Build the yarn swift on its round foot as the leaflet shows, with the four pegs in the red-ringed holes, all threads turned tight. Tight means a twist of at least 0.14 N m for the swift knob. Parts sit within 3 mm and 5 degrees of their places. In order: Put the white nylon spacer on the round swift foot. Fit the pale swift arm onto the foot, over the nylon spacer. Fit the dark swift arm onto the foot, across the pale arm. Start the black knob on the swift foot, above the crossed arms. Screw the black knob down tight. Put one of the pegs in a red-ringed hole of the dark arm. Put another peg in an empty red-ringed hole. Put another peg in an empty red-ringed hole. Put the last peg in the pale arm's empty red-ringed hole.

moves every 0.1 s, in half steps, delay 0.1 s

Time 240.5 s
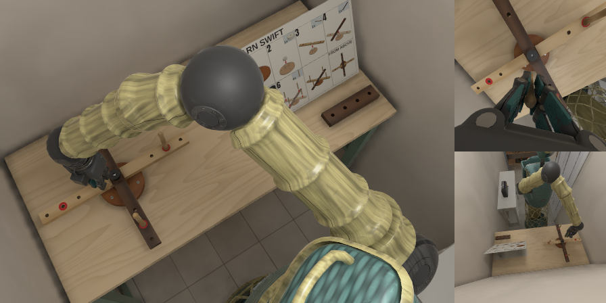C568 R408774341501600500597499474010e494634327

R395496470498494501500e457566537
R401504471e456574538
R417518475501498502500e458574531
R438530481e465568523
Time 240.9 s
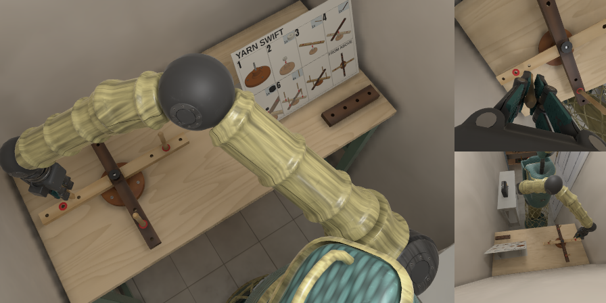C568 R385773334501600500598499478010e484648335

R466532488e479548519
R489528498e492528517
R501522502e498514511
R503520501
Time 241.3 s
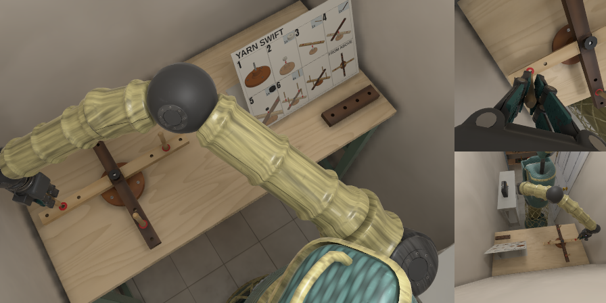C568 R376779332501600500598499479010e479660339

R500512500
hold
hold
hold
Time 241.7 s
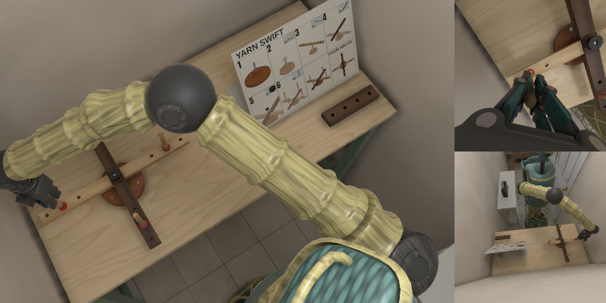C568 R376782332500600500598500479010e478661339

hold
R500504500
R503510501
R503512501
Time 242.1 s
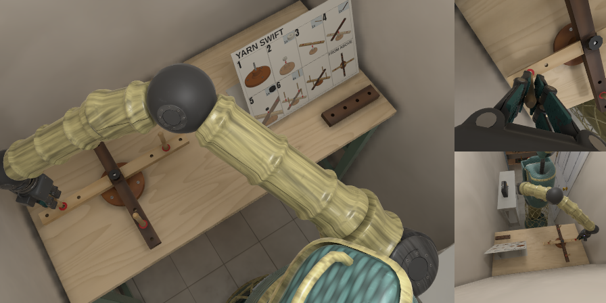C568 R376783332500600500598500479010e478661339

R500512500
R499512498
R499512498
hold
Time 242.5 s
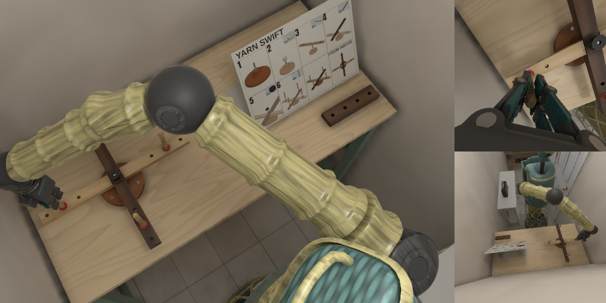C568 R376785332500600500598500479010e477663339

hold
hold
hold
R500504500
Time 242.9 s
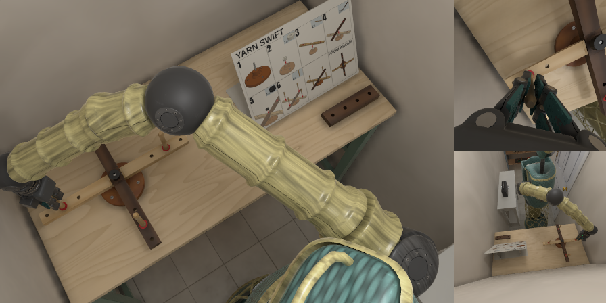C568 R376786332500600500598500479010e477663339

R500508500
R500508500e500510512
R500506500e504514521
R501504502e503508512
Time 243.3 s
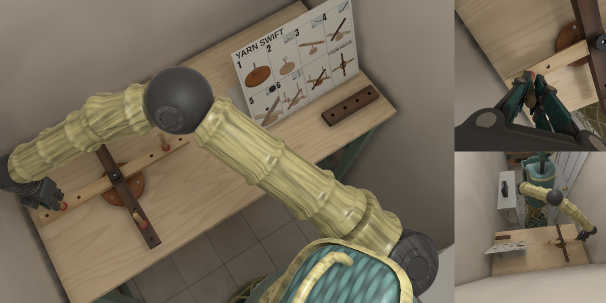C568 R376788332500600500598500479010e477664340

hold
hold
hold
hold
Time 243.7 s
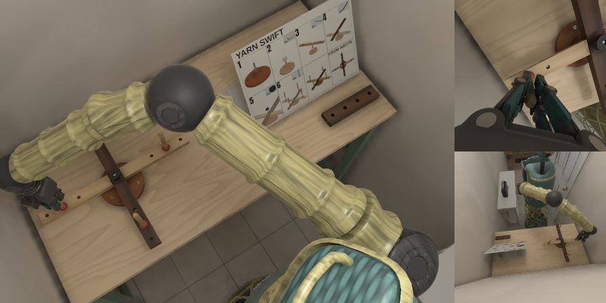C568 R376788332500600500598500479010e477665342

hold
hold
R499500498500500500522
hold
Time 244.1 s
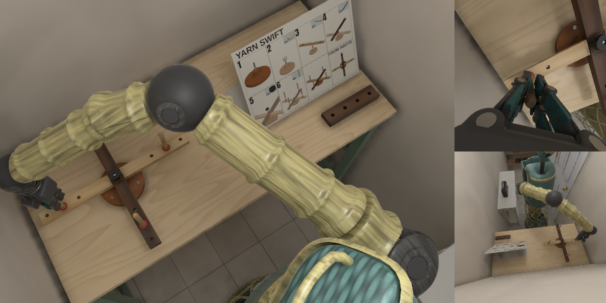C568 R376788332500600500598500479010e477665342

hold
hold
hold
hold
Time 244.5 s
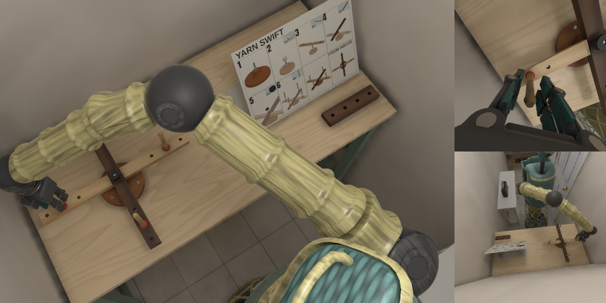C568 R376788332500600500598500479032e477665342

hold
hold
hold
R502476499
R502450499
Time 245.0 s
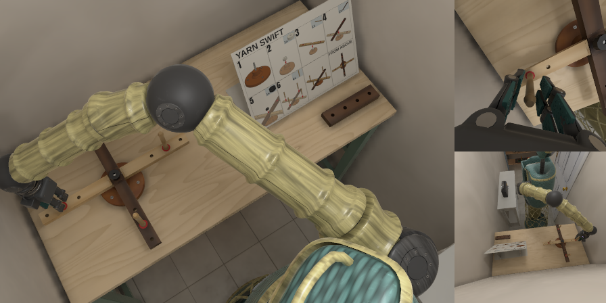C568 R376788332500600500598500479032e477665342

R503426498
R510416494500500500515e529454500
R526414485
R548418474500500500526
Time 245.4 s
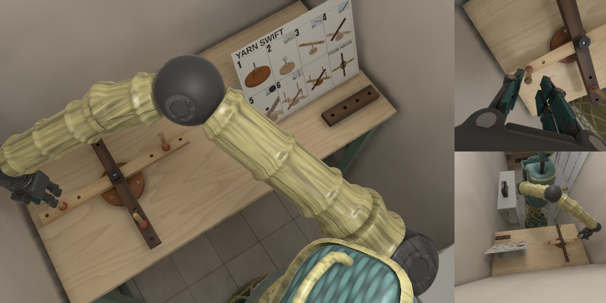C568 R377772331500600500598500479040e481657341

R562424463
R568430461e559430493
R564450463e553444497
R554470470e542458495
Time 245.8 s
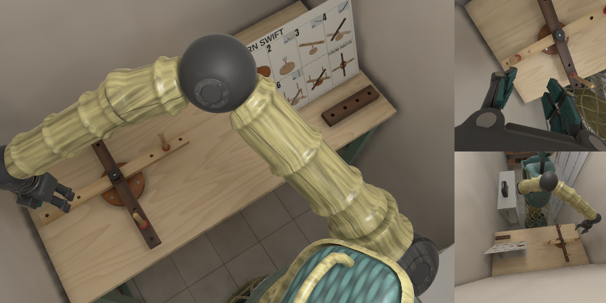C568 R391756323499600501598501479059e494640338

R535496477
R519514488
R507516496
hold
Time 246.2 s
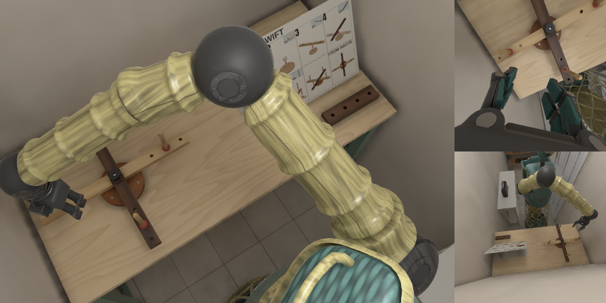C568 R398755319500600501598501479059e499634337

hold
hold
hold
hold
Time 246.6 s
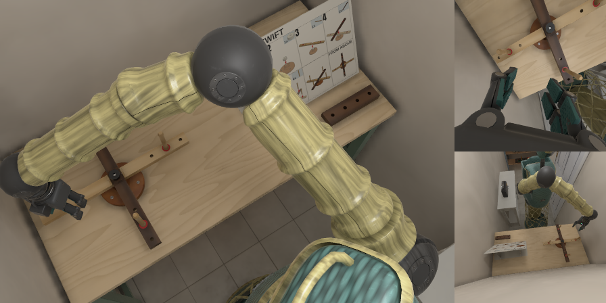C568 R398755319500600500598500479059e499635337

hold
hold
hold
hold
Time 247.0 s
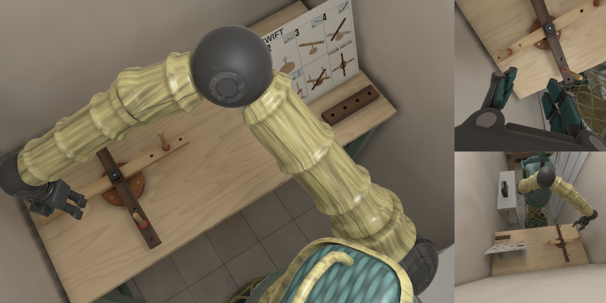C568 R398756319500600500598500479059e499635337

hold
hold
hold
hold
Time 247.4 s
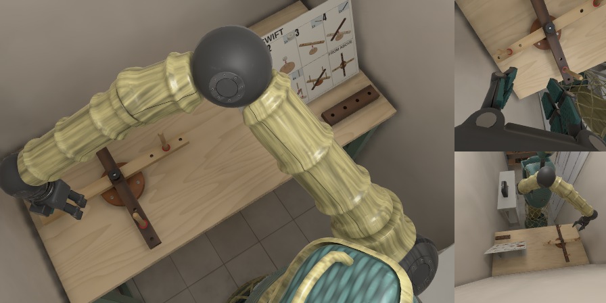C568 R398756319500600500598500479059e499635337

done
